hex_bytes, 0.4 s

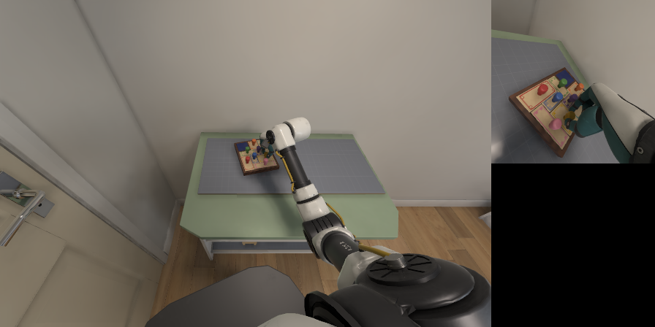R 100 561 544, 0 100 2, -53 -1 85, 6, tips 15 32 124, 15 60 126, 6 45 64, -10 42 57, -22 41 52. Base. Camera 622, 2 76 65, 100 -2 0

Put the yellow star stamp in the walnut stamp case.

7F98017E7800800800ED17F577581F7F088F828800800800800800800800800800800800800
